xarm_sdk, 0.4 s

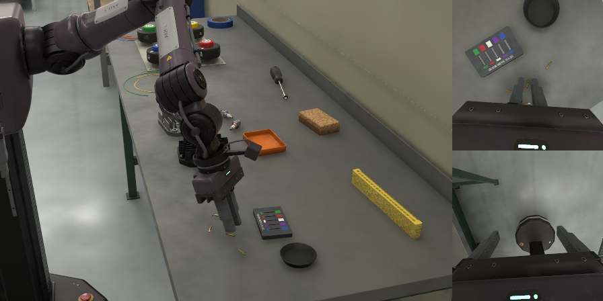R 508 57 198, 0 0 -100, 0 -100 0, 110. L 531 512 31, 19 22 -96, 76 -66 0, 14. Camera 1447 267 673, -86 22 -45, 25 97 -1
right.set_servo_cartesian([508.4, 57.1, 197.6, 179.9, 0.1, 0.0])
right.set_gripper_position(850)
left.set_servo_cartesian([531.5, 512.2, 31.0, -179.8, -16.9, 49.0])
left.set_gripper_position(110)

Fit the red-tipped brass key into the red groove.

right.set_servo_cartesian([508.5, 57.2, 197.5, 179.9, 0.0, 0.0])
left.set_servo_cartesian([533.1, 512.5, 13.4, -179.8, -16.9, 49.0])
